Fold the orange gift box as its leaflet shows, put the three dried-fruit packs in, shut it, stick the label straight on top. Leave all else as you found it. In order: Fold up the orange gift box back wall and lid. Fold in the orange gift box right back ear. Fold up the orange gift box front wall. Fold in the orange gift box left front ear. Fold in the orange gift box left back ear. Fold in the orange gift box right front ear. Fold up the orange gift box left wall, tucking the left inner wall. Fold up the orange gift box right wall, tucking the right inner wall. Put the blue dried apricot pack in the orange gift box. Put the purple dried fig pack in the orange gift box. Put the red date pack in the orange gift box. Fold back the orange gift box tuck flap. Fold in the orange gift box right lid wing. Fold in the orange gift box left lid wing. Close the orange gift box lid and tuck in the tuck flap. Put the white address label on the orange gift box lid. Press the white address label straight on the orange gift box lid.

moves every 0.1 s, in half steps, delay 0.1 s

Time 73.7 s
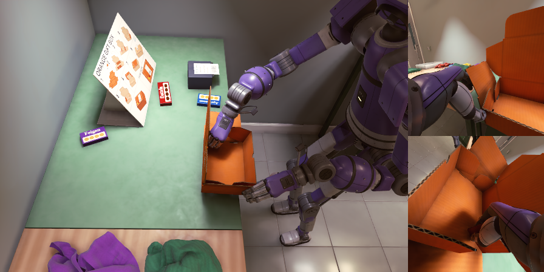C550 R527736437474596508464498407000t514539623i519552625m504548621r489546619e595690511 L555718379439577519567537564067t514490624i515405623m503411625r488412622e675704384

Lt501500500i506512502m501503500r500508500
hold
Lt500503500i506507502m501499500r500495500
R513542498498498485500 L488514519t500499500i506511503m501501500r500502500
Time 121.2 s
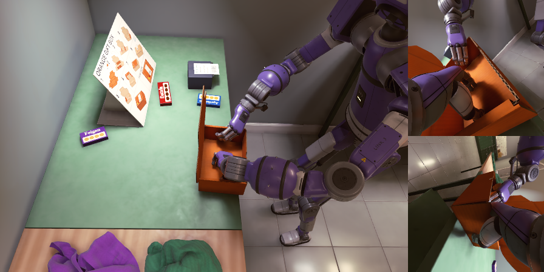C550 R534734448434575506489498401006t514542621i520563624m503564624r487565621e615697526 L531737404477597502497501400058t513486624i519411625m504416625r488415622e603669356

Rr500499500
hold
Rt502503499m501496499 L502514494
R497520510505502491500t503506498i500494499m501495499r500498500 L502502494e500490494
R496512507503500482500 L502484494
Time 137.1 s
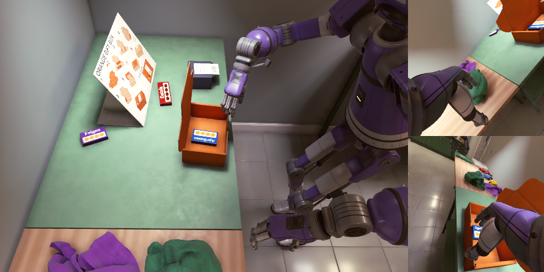C550 R545707460506600492451496413069t515505625i521589626m504588625r487589622e598676541 L558689323492599488597505477076t515499624i521408625m504407625r488407622e658631322

B510505480
B515508468
B520511458
B525514449
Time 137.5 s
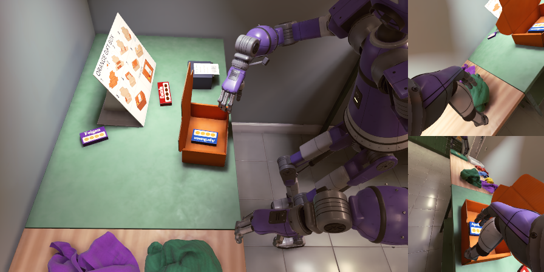C550 R542707465505600492445496417069t515505625i521589626m504588625r487589622e600676542 L545689327491599488595505470076t515499624i521408625m504407625r488407622e648630320

B529515442
B532517434
B535518429
B538519423
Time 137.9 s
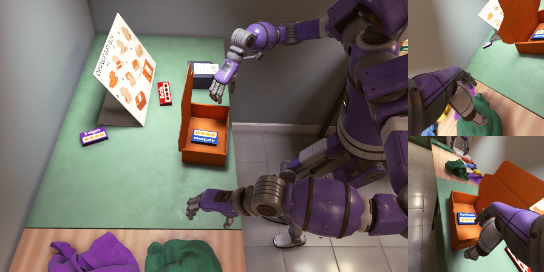C550 R534707480503600491429496430069t515505625i521589626m504588625r487589622e607676544 L509689344489599490587505451076t515499624i521408625m504407625r488407622e605631317

B539520420
B539520419
B541520417
B539519420
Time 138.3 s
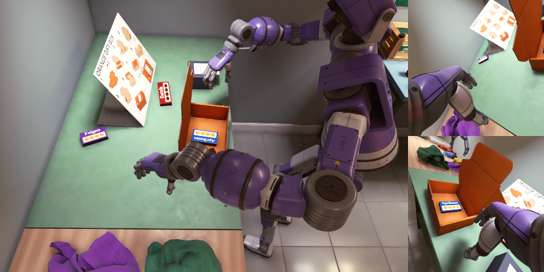C550 R528707500501600490414496449069t515505625i521589626m504588625r487589622e615676544 L472689374487599493573505432076t515499624i521408625m504407625r488407622e558631324

B538519424
B536518426
B534517431
B529515440
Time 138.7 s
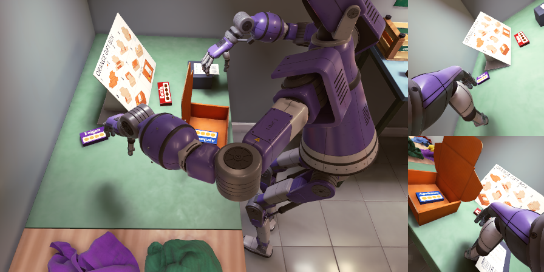C550 R528707516499600490406496466069t515505625i521589626m504588625r487589622e620676543 L447690404486599496558505419076t515499624i521408625m504407625r488407622e527631336

B525514448
B520512457
B515509467
B511506478
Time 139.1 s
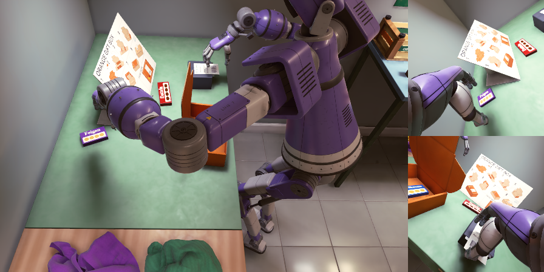C550 R529707529498599490402496480069t515505625i521589626m504588625r487589622e625676541 L433690429486599498546505411076t515499624i521408625m504407625r488407622e500631352

B506503488
hold
hold
hold
